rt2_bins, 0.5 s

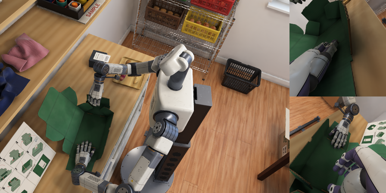R 439 -83 1019, 0 -5 -100, 9 99 -5, 27, tips 15 23 124, 21 66 125, 4 65 125, -13 65 122, -29 70 110. L 456 210 806, 3 -32 -95, -4 94 -33, 30, tips 56 -104 75, 27 -143 97, 5 -154 102, -18 -145 98, -40 -123 85. Base. Camera 275 860 2366, -7 -61 -79, -98 -9 15

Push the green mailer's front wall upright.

0 110 145 126 106 133 35 69 128 126 129 128 138 128 128 138 128 128 137 128 128 136 127 128 128 128 128 128 128 216 128 128 128 128 128 128 128 128 128 128 127 127 128 128 128 128 128 128
